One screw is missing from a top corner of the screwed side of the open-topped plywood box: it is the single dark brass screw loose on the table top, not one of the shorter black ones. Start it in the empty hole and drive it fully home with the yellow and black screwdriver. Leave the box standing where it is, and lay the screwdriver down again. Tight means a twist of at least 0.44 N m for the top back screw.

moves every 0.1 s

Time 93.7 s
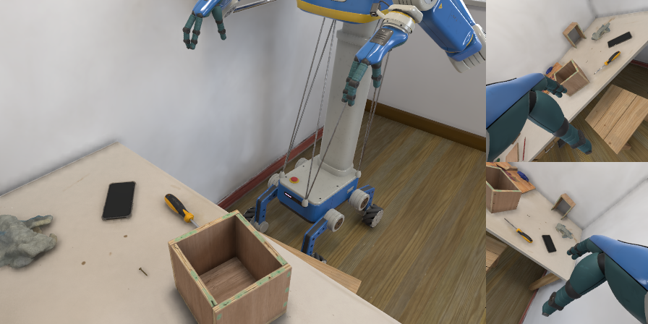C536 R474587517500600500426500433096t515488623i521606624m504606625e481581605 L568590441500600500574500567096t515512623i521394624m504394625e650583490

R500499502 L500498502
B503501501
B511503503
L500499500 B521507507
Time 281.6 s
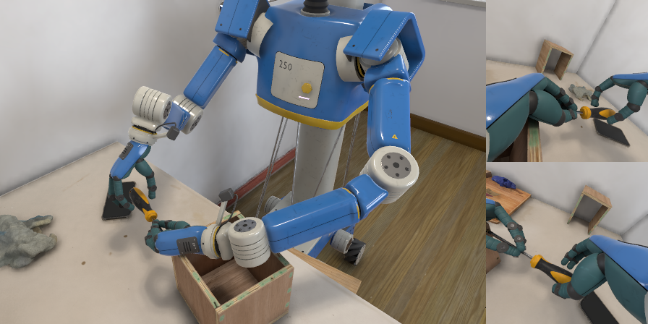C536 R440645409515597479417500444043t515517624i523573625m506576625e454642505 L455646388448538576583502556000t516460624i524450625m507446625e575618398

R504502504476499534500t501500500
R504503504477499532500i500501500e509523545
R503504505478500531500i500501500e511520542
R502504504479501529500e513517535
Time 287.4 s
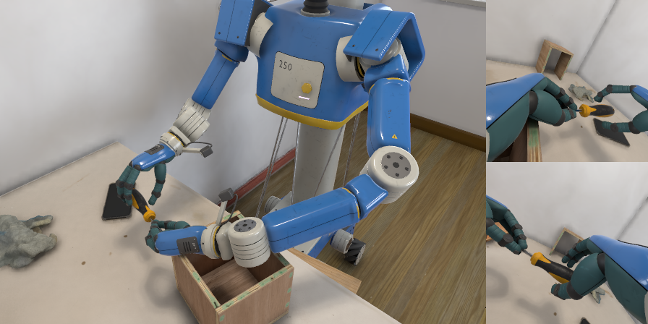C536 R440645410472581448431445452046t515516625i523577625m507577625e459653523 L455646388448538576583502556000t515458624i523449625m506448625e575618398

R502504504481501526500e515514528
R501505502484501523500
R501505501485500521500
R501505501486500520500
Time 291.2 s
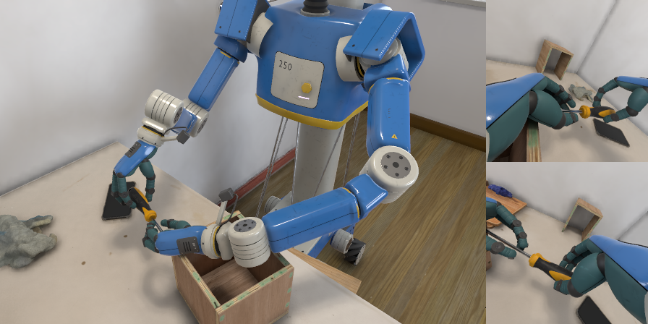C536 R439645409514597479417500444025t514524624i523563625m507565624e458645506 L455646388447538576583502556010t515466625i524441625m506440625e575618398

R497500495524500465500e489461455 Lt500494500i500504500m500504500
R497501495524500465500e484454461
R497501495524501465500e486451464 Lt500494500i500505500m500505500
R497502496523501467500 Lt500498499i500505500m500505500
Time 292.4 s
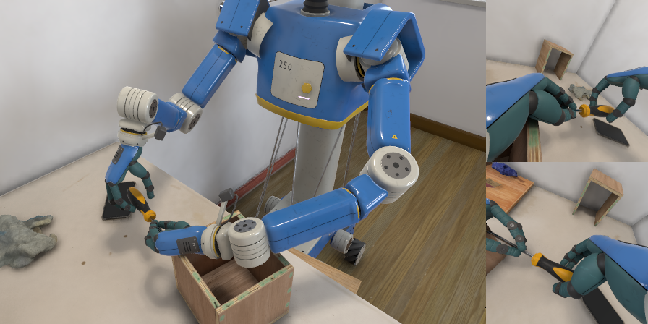C536 R439645408527595487419516444040t514517625i523572625m507573625e454636497 L455646388448538576583502556000t515458624i523447625m506446625e575618398

R505500504475499534500t501497500i501508500m500509500
R504501505476500534500m500502500
R504502505476500534500
R504503505477500533500e511523545
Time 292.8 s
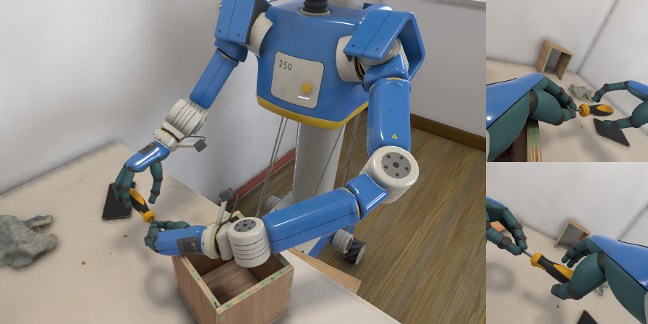C536 R440645409482587455426458448046t515516625i524577625m507578625e457650516 L455646388448538576583502556000t515457624i523447625m506446625e575618398

R503504505478500531500e512519540
R502505504480500528500e514516533
R501505502482500525500e516513524
R501505501484500523500e515510517
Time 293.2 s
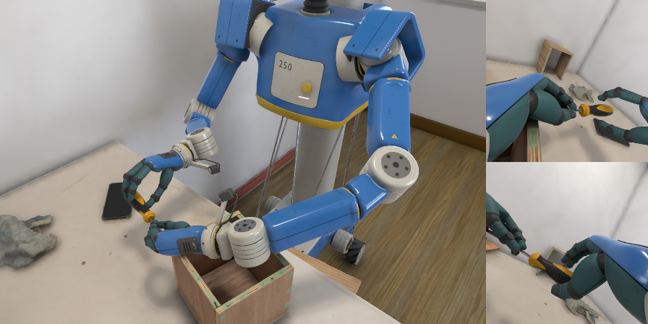C536 R440645410453559434449421465046t515516625i524577625m507577625e463656530 L455646388448538576583502556000t515457624i523447625m506446625e575618398

R501505501485500521500e512507511
R501505501486500520500e506504506
R501504500489500515500
R500502500494500508500
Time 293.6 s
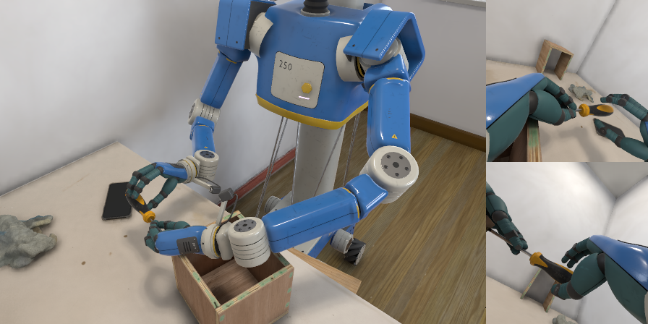C536 R440646410442534426471406481046t515516625i524577625m507577625e466658533 L455646388448538576583502556000t515457624i523447625m506446625e575618398

hold
R499499500
hold
R499499499t501505500i500495500m500495500
R498499499501499500500t501508499i500497499m500497499
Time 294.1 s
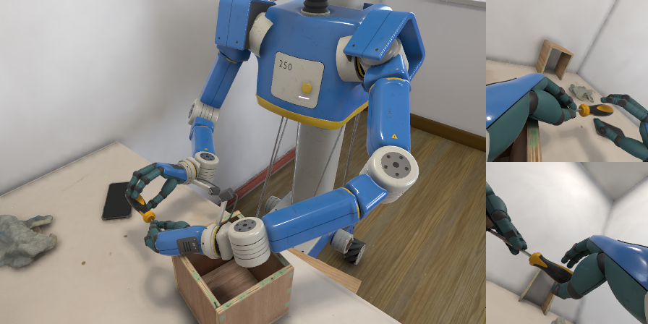C536 R440646410441533426471406481041t515519625i524575625m507575625e466658533 L455646388447538576583502556000t515457624i523447625m506446625e575618398

R497499498501498500500t500505500i500496500m500496500
R497499498500498500500t500504500i500495500m500495500
Rt500503500i500496500
Rt500499500i500495500m500495500
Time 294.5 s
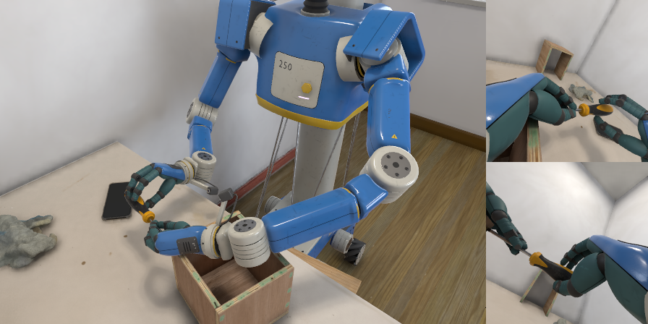C536 R439646409443533425472406480032t515523624i524570625m507570625e464658533 L455646388447538576583502556000t515457624i523447625m506445625e575618398

Ri500496500m500495500
Ri500496500m500495500
Ri500496500m500498500
Ri500496500m500501500
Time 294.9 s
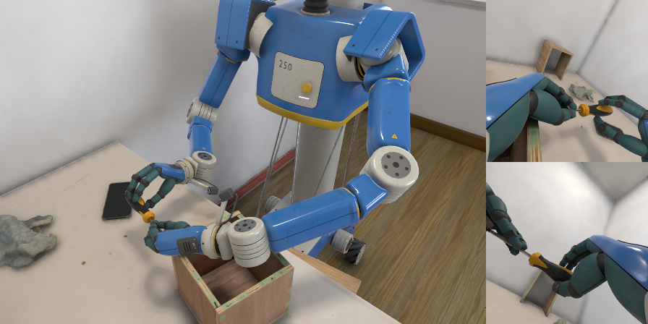C536 R439646409443533425472406480030t515521625i524565625m507566625e464658533 L455646388447538576583502556000t515457624i523447625m506445625e575618398

R500500500i500496500
Rt500503500i499500500m500499500
Rt501512498i499496499m500494498
Rt501517496i499494497m499492497
Rt501513497i499493498
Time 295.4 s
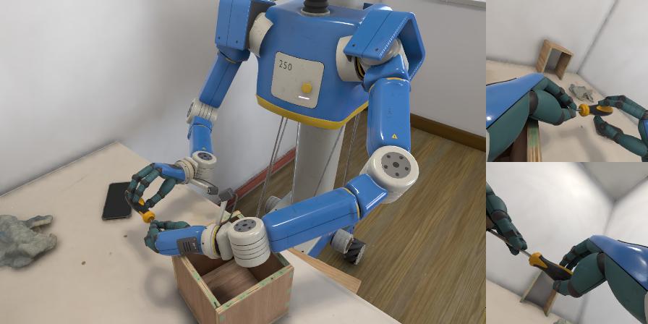C536 R439646409443533425472406480026t515523624i524564625m507566625e464658533 L455646388448538576583502556000t515457624i523447625m506445625e575618398

R501499498501500499500t501515497i499492498m499493498 Lt500498499i500500499m500501499
R501499497502500497500t501517496i499491498m500491497 Lt500504500i501496500m500498499
R501497498506501492500t502518495i499491497 Lt500508501i501494501m500496500
R501496498510501486500t503521494i499490497m500490496 Lt500508501i500494501
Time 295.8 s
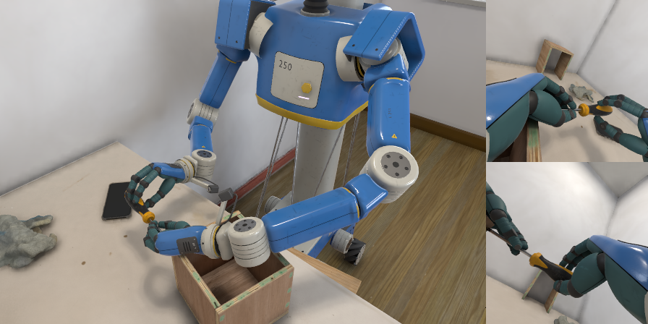C536 R439646409444539427467408477025t515524624i524563625m506565625e465658533 L455646388447538576583502556002t515460624i524444625m506443625e575618398

R501495498513501482500t503523493i498489496m499489496 Lm501497500
R501494498515501480500t503525492i498489496m499489495e494495487 Li500499500m500499500
R500494498516501478500t503527492i498487496m499487495e488491481
R499495497518501475500e486488474
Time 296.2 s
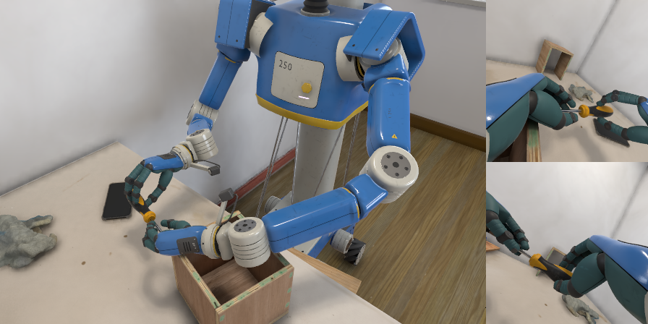C536 R440645409457566438444427461024t514524624i523561624m506564624e464657528 L455646388447538576583502556010t515465624i524441626m506440625e575618398

R498496496520501472500i499489497e487485466
R497496496523500468500e487481458
R497497496524500466500e488476453
R497498495524500465500
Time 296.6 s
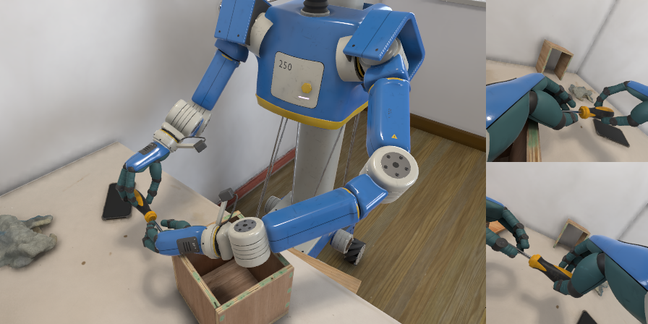C536 R439645409491592463421471446023t514523624i524560625m506563624e459650513 L455646388447538576583502556010t515465624i524441626m506440625e575618398

R496499495525501465500t504528491i498491497m500490497
R496500495525500465500 Lt500495500i500505500m500505500
R497500495525500464500e486457458
R496502496524501465500t502517494i499492497m500490496e484453465 Lt500495500i500506500m500505500
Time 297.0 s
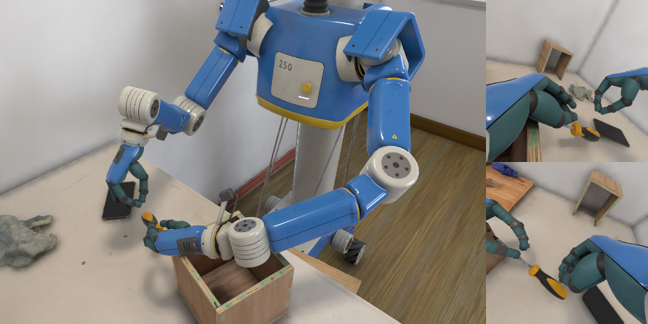C536 R440645408538592496421530446000t517545618i522554623m506554622e455636494 L455646388447538576583502556003t515462624i524444626m506444625e575618398

R494502497523502467500t501507498i500493498m500494498 Lt500495500i500505500m500505500
R495503498520501471500t498489506i502503503m501503504 Lt500499499i500502499m500501499
R498502499512501482500t499491505i501502502m500502504 Lt501494498i499504498m500503498
R500501500t499495504i501499501m500500503 Lt501493498i499504499m500504499
